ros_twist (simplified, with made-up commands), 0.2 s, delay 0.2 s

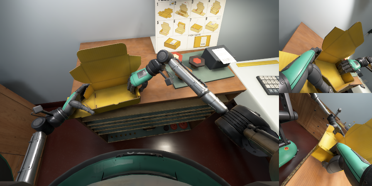R 421 11 849, -3 11 -99, -27 96 11, 3, tips 15 39 122, 16 57 124, 3 58 124, -13 58 121, -28 73 110. L 378 207 878, 19 -97 -12, -98 -20 2, 96, tips 15 32 111, 21 -125 110, 4 -125 112, -13 -124 110, -27 -119 90. Base. Head 0 54. Camera 94 -2 1358, 54 0 -84, 0 -100 0

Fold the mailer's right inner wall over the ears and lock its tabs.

right_twist: {linear: {x: 0.001, y: -0.001, z: 0.009}, angular: {x: 0.29, y: 0.10, z: -0.01}}
right_gripper: {position: 0.000}
right_thumb: {thumb_x: -0.001, thumb_y: 0.005, thumb_z: 0.002}
right_index: {index_x: 0.000, index_y: 0.000, index_z: 0.000}
right_middle: {middle_x: 0.000, middle_y: 0.000, middle_z: 0.000}
right_ring: {ring_x: 0.000, ring_y: 0.000, ring_z: 0.000}
right_little: {little_x: -0.001, little_y: -0.007, little_z: -0.005}
left_twist: {linear: {x: 0.000, y: 0.000, z: 0.000}, angular: {x: 0.00, y: 0.00, z: 0.00}}
left_gripper: {position: 0.096}
left_thumb: {thumb_x: 0.000, thumb_y: 0.000, thumb_z: 0.000}
left_index: {index_x: 0.000, index_y: 0.000, index_z: 0.000}
left_middle: {middle_x: 0.000, middle_y: 0.000, middle_z: 0.000}
left_ring: {ring_x: 0.000, ring_y: 0.000, ring_z: 0.000}
left_little: {little_x: 0.000, little_y: 0.000, little_z: 0.000}
cmd_vel: {linear: {x: 0.000, y: 0.000}, angular: {z: 0.00}}
head: {pan: 0.00, tilt: 0.00}
